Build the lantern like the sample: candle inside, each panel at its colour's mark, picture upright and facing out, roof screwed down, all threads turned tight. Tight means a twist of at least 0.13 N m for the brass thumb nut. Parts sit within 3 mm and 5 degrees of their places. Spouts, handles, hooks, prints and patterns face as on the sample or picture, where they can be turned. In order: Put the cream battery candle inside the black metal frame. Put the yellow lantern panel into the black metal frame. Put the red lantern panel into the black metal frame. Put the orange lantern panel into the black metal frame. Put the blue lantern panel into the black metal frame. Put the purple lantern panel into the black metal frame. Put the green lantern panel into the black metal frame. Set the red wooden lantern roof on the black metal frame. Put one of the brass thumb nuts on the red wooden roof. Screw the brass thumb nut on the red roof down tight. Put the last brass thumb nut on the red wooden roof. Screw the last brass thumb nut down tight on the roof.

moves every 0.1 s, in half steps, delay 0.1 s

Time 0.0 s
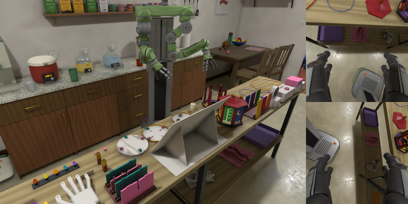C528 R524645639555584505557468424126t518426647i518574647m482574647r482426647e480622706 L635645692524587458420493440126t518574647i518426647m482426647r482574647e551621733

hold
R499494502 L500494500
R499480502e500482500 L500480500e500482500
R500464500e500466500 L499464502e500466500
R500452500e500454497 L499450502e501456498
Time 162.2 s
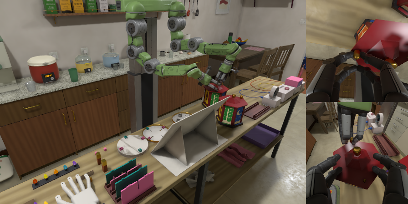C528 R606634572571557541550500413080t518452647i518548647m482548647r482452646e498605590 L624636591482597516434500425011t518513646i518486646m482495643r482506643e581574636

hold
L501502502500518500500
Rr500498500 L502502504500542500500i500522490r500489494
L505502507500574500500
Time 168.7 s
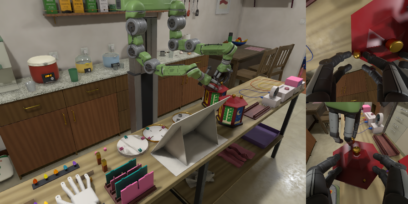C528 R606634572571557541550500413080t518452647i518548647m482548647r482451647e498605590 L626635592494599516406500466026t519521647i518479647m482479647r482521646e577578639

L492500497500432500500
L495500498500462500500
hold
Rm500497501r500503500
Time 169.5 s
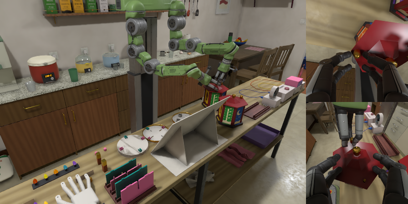C528 R606634572572557541550500413080t518452647i518548647m482549647r482452646e498605590 L624635591487599511435500424025t519520647i518479647m482480647r482520646e578576639

Lt500494500i500505500m500505500r500495500
Lt500499500i500505500m500505500r500495500
Lt500493497i500510496m500509496r500491497
Lt500481491i500526487m500524488r500476488
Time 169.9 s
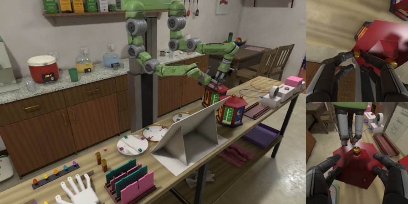C528 R606634572572557541550500413080t518452647i518548647m482549647r482452646e498605590 L624635591487598511434500424015t519515647i518484647m482486647r482515647e578576639

Rm500496500 Lt500474485i500535478m500531480r500469480
Rr500504501 L498498501500502500500t500477488i500531483m500522487r500478487
L501496502500520500500t500478489i500530484m500520489r500480489
L502496504500542500500
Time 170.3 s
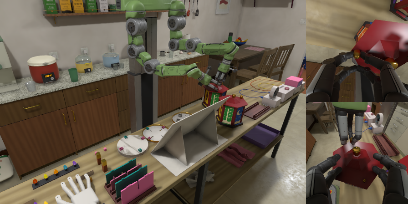C528 R607634572572557541550500413080t518452647i518548647m482548647r482451646e498605590 L624636591487598511434500425011t519513646i518486646m482495642r482505642e578576639

L507496506499572498500m500519490
L509496507499598498500t499479490i500529485r500481490
Re500500500 L512496503500612500500t499480490m500518490r500482490e490542498
L513496501500614500500t500481491i500527486m500517491r500483491
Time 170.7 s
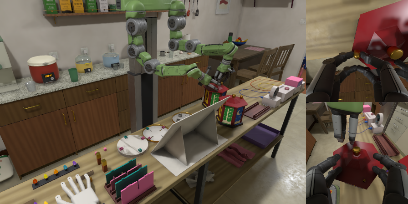C528 R607634572571557541550500413080t518452647i518548647m482548647r482452647e498605590 L626636593494598516407500464011t519513646i518486646m482495643r482505643e577580639

L513496499500614500500i500526487m500516492r500484492
L512496497500614500500t500482492i500525488m500515492r500485492
L510498493500616500500t500483492
Rm500497500 L509498490500614500500i500524489m500513493r500486493
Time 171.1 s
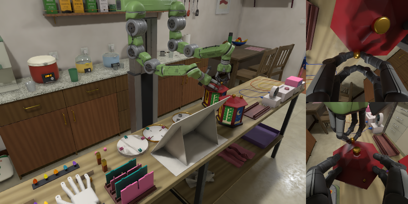C528 R607634572571557541550500413080t518452647i518548647m482548647r482452647e498605590 L630636592509598515416500554011t519513646i518486646m482495643r482506643e574591640

L506498489500614500500t500484493i500523490m500512494r500487494
Rr500504500 L503498488498616501500t500485493i500522490r500488494
L501498487500616500500m500511494
L498498486500616500500t500486494i500521491m500510495r500489495
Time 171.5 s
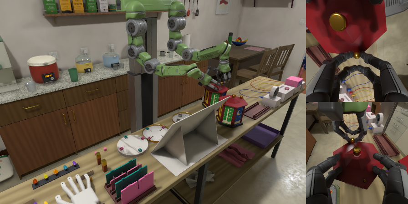C528 R606634572571557541550500413080t518452647i518548647m482548647r482452647e498605590 L632636590517599505473500596011t519513646i518486646m482495643r482506643e572597642

L494498485500616500500
L492498486500616500500i500520491r500490495
L489498489500614500500
L487498490500614500500t500487494i500519492m500509496r500491496
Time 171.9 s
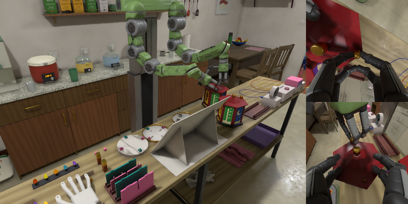C528 R606634572571557541550500413080t518452647i518548647m482548647r482452647e498605590 L631636586514598489562500579012t519513647i518486646m482495643r482506643e573603645

L486498493500614500500i500518492m500508496
L485498495500616500500
L484498498500614500500t499487495r500492496
Rm500498500 L484498503500614500500
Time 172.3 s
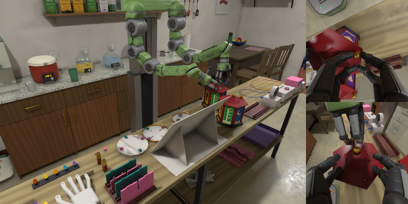C528 R606634572571557541550500413080t518452647i518548647m482548646r482452647e498605589 L628636584503598483598500518012t519513647i518486646m482495643r482506643e575603645

L484498504500616500500
Re500504500 L486498508502616499500i500517493m500507497e513466490
L487498510502614499500t500488495i500516493r500493497
L488498512500610500500m500506497
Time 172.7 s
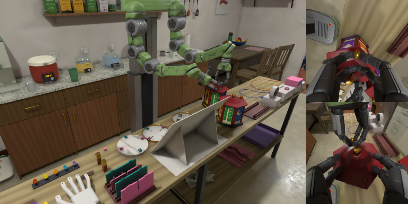C528 R606634572571557541550500413080t518452647i518548647m482548646r482452647e498605590 L625636585489598486579500439012t518513647i518486646m482495643r482506643e578600643

L491498510500592500500t500489496i500515494m500505498r500494498
Rr500504500 L495498509500566500500i500514495r500495498
L496498506500536500500t500490496m500504498
Lt500491496i500513495r500496498
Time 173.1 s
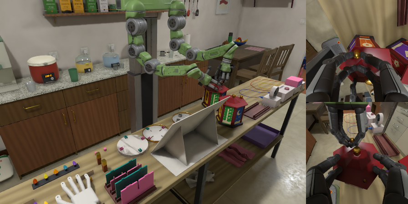C528 R607634572571557541550500413080t518452647i518548647m482548646r482452647e498605590 L623636587483598496524500403012t518513647i518486647m482494643r482506644e580595641

L498498501i500511495m500502499r500498498
Rm500498501 Lt500492497i500511496r500498499
Lt500494498i500508497m500501500r500499500
Lt500498499i500503499r500499500
L498498501499498498500t500501500i500499500m500499500r500499500
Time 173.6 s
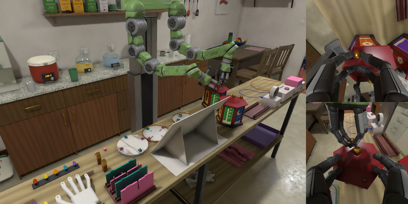C528 R607634572572557541550500413080t518452647i518548647m482548647r482453646e498605590 L623636588483598497519500402013t518514647i518485647m482494644r482508644e580595640

Rm500497500e500504500 L498498501500492500500t500501500r500501500e499494503
L497498499500484500500t500502500i500499500m500498500r500502500e499492503
Rr500502501e500504500 L500498496500464500500t500502500i500498500m500497500r500503500e494488507
L501500493500442500500t500505500i500495500m500493501r500507501
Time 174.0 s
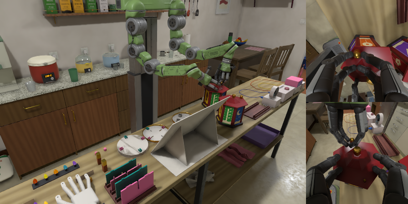C528 R607634572572557541550500413080t518452647i518548647m482548647r482453646e498606590 L623636587483598495528500404017t518516647i518483647m482492644r482509644e579594641

L503500492500418500500i500495500m500490502r500509502
L506500493500400500500t500503499i500497500m500491502r500509502
L508498494500392500500m500493501
Rr500502500 L510498493500390500500m500496501r500504501
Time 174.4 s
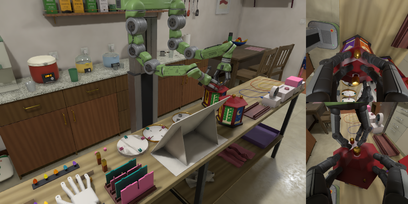C528 R606634572571557541550500413080t518452647i518548647m482548647r482452647e498606590 L625636586489598486579500439026t518521647i518479647m482483646r482518646e577594644

L511498495500388500500
Rm500498500 L512500497500388500500
L513500501500388500500
L512500503500390500500m500499500
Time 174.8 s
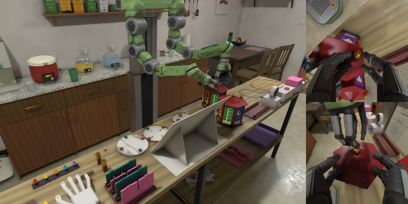C528 R606634572571557541550500413080t518452647i518548647m482548647r482452647e498606589 L628636585502598483599500515026t518521646i518479647m482480646r482520647e573594647

L510498509500390500500
L508498509500390500500
Rr500502500 L507498512500390500500
L505500513500388500500
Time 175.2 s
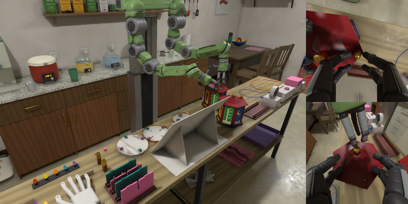C528 R606634572571557541550500413080t518452647i518548647m482548647r482452647e498606589 L631636586514598490558501582026t518521646i518479647m482479646r482520647e570592647

L501500513500388500500
Rm500499500 L499500513500388500500
L497498514500390500500
L495498513500388500500
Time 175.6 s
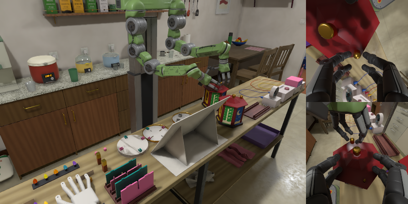C528 R607634572572557541550500413080t518452647i518548647m482548647r482452646e498606589 L631636590516599505471500596026t518521646i518479647m482479646r482520647e571586644

L490498513500388500500
L488500512500388500500
Re500504500 L487498510500388500500e518472481
Re500506500 L487498505500388500500e519480483
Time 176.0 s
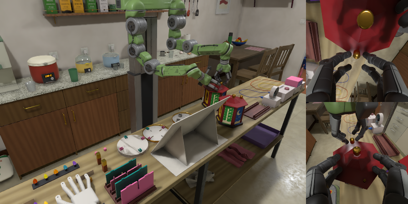C528 R607634572572557541550500413080t518452647i518548647m482548646r482452646e498606590 L629636593508599515411500545026t518521646i518479647m482479646r482520647e573579641

L486500504500388500500e520488485
L485498500500388500500e518492490
L484498498500388500500e517496495
L485500495500392500500e514496498
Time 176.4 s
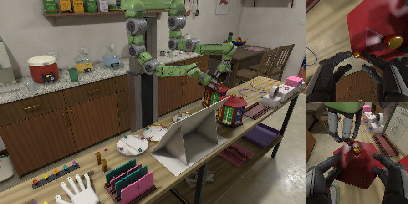C528 R607634572571557541550500413080t518452647i518548647m482548646r482452646e498606589 L626636593496598517403500476026t518521646i518479647m482479646r482520647e576577639

L489500494500408500500e511498500
Rm500500501 L491498495500432500500e507500501
L495498498500464500500e503502501
hold
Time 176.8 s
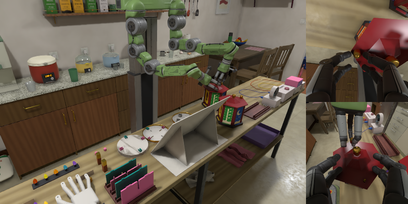C528 R606634572571557541550500413080t518452647i518548647m482548647r482452646e498607590 L624636592487598512434500425026t518521646i518479647m482479646r482520647e578577639

L498500501500498500500
Rm500500499r500501501
hold
Lt500498500i500504499m500502500r500497500
Lt500496500i500506499m500504500r500495500
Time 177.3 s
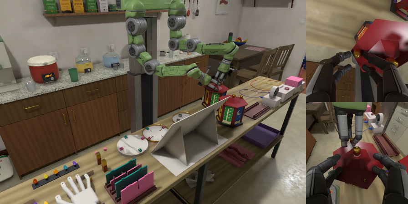C528 R606634572571557541550500413080t518452647i518548647m482548646r482452647e498607589 L624636592487598512435500424026t518521646i518479647m482479646r482520647e578577639

Lt500496500i500506500m500504500r500495500
Lt500496500i500505500m500504500r500495500
Rm500501501r500501500 Lt500496500i500504500m500504500r500495500
Lt500495500i500501500m500504500
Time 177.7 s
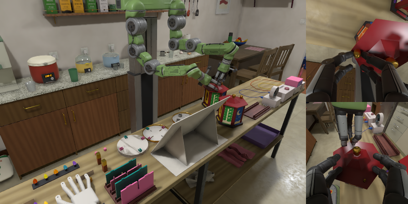C528 R606634572571557541550500413080t518452647i518548647m482548646r482452647e498606589 L624636592487598512435500424016t518517646i518484647m482483646r482515647e578577639

Lt500499500i500502499m500501500r500498499
Lt500488495i500520492m500516493r500483492
L500500500500504500500t500478488i500534481m500530483r500469482
L501498502500520500500t500475486i500536478m500530481r500470480
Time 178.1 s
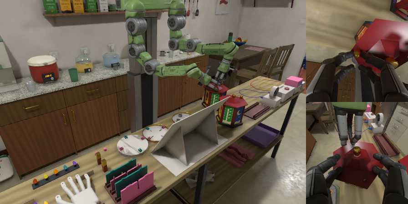C528 R606634572571557541550500413080t518452647i518548647m482548647r482453647e498607589 L624636592487598512434500424013t518515647i518486647m482489645r482509645e578577639

L503498503500542500500t500476488i500534481m500524486r500476486
L509498505499572498500t500478489i500532482m500522487r500479487
L510496504497598499500t500479490i500531483m500522488r500479488
Rr500499500e500494500 L512496503500612500500t500480490i500530484m500521489r500480488e490544498
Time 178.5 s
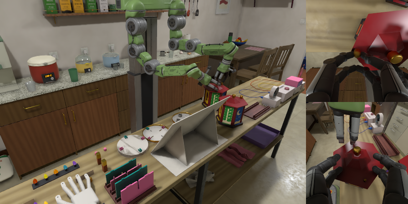C528 R606634572572557541549500413080t518452647i518548647m482548647r482453647e498607590 L625636593492598515411500455010t518513646i518487646m482493643r482503643e577580639

L513496499500616500500m500520489r500480489
L512496497500616500500t500481491i500529485m500520490r500481490
L510496493500616500500m500519490r500482490
L509498492500618500500t500482492i500528486
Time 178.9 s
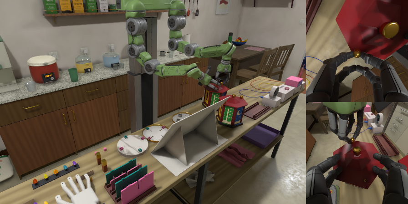C528 R607634572572557541549500413080t518452647i518548647m482548647r482453647e498606590 L629636593504598517403500525011t518513646i518487646m482493643r482503643e575588639

Rr500499500 L506498489498618501500t500483492i500527486m500517491r500483491
Re502500499 L503498488498616501500t500484493i500526487m500516492r500485492e491546510
L501498487500616500500t500485493i500525488m500515492r500486492
L498498486500616500500t500486494i500524489m500514494r500487493
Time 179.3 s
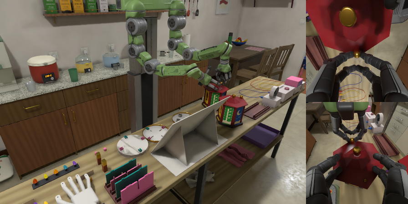C528 R607634572571557541550500413080t518452647i518548647m482548647r482452646e498605590 L631636591515599508453500588011t518513646i518486647m482493643r482504643e573597641

L496498484500616500500i500523490m500513494
Rm500500499r500499501 L494498485500616500500i500522490r500488494
L490498487500618500500t500487494i500521490m500512494r500489494
L489498489500616500500i500520491m500511495r500490495
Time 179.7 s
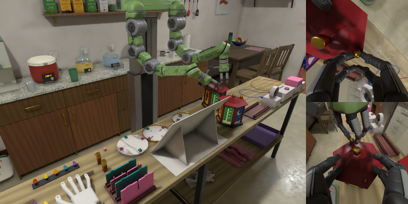C528 R606634572571557541550500413080t518452647i518548647m482548646r482452646e498605589 L631636587515599493544500590011t518514646i518486647m482493644r482504643e573603644

Rm500501500 L488498492500614500500t500488495m500510495
L485498495500616500500r500491495
Rr500499500 L486498497500616500500i500519491
L486498502500614500500
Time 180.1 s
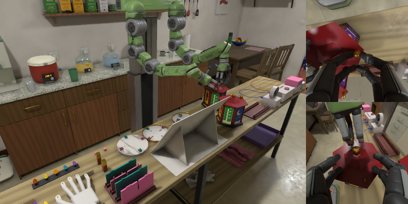C528 R606634572571557541550500413080t518452647i518548647m482548646r482452647e498605589 L628636584505598483596500528012t518514646i518486647m482493644r482504643e575604644

L486498504500614500500
Rm500501501e500504500 L488498507500616500500e517474493
L489498509500616500500
L490498513500616500500
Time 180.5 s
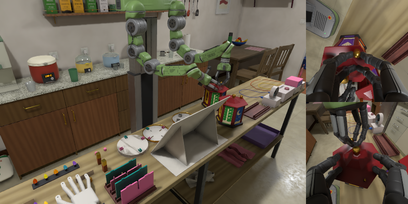C528 R606634572571557541550500413080t518452647i518548647m482548646r482452647e498606590 L625636585491598485585500448012t518513646i518486647m482493644r482504643e578601643

Rm500502500 L493498514500612500500
Rm500502500 L497498512500592500500
L498498510499568498500
L500498506501536497500
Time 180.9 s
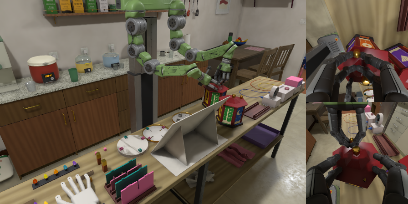C528 R606634572572557541549500413080t518452647i518548647m482548647r482452647e498606590 L623636587483598493535500406012t518513646i518486647m482493644r482504643e579597641

L501498502502514499500
Lt501488495i499520491r500490495
Rm500502500
Lt500491497i499516494m500508497r500492497
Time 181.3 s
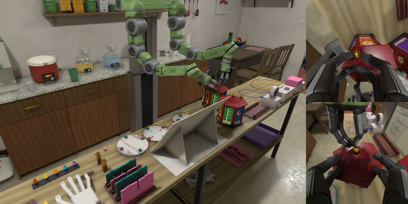C528 R606634572572557541549500413080t518452647i518548647m482548647r482451647e498606590 L623636588483598497518500402011t518513646i518486647m482493644r482504643e580595641

L499498503500498500500t500497499i500505498m500503499r500497499
Rr500501500 L499498503500496500500t499500500i500499500m500499500r500501500
L498498501500492500500t500501500m500499500e499494503
Re500498500 L500498500500484500500t500501500i500498500m500498500r500502500e497492503
